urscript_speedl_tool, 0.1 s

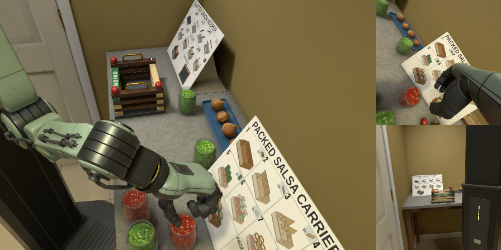R 15 522 289, 9 98 -20, 88 1 48, 39, tips 19 27 149, 30 85 150, 8 85 150, -14 48 80. Base. Camera 711, 1 68 73, 100 -2 0

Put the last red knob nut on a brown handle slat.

speedl(in_tool([-0.202, -0.055, 0.113, 0.02, -0.11, 0.10]), a=5)
rq_move(168)
set_thumb([0.000, 0.000, 0.000])
set_index([0.000, 0.000, 0.000])
set_middle([0.000, 0.000, 0.000])
set_ring([0.000, 0.000, 0.000])
set_base([0.000, 0.000, 0.00])
